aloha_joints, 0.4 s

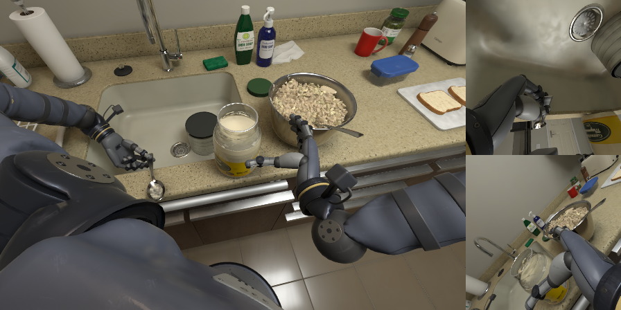R joints 110 4 -132 135 -12 -80 -146, 387 131 1089, 13 97 -21, 99 -13 0, 96, tips 15 -33 109, 21 127 110, 4 128 111, -13 128 107, -30 123 86. L joints 26 96 -82 82 -18 74 -128, 263 457 893, 20 -98 1, 23 6 97, 1, tips 15 -37 125, 24 -53 126, 6 -52 126, -10 -40 66, -21 -39 60. Torso joints 726. Camera 110 40 1426, 48 32 -82, 55 -83 0
[0.454, 1.672, -1.430, 1.424, -0.307, 1.295, -2.238, 0.01, 0.015, -0.037, 0.125, 0.024, -0.053, 0.126, 0.006, -0.052, 0.126, -0.010, -0.040, 0.066, -0.021, -0.039, 0.060, 1.919, 0.077, -2.305, 2.360, -0.208, -1.389, -2.549, 1.00, 0.015, -0.033, 0.109, 0.021, 0.127, 0.110, 0.004, 0.128, 0.111, -0.013, 0.128, 0.107, -0.030, 0.123, 0.086, 0.726]

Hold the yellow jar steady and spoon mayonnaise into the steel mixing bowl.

[0.454, 1.672, -1.430, 1.424, -0.307, 1.295, -2.238, 0.00, 0.020, -0.073, 0.105, 0.019, -0.036, 0.116, 0.005, -0.036, 0.115, -0.009, -0.041, 0.063, -0.021, -0.039, 0.057, 1.919, 0.077, -2.305, 2.360, -0.207, -1.389, -2.549, 1.00, 0.015, -0.033, 0.109, 0.021, 0.127, 0.110, 0.004, 0.127, 0.111, -0.013, 0.128, 0.107, -0.030, 0.123, 0.086, 0.726]
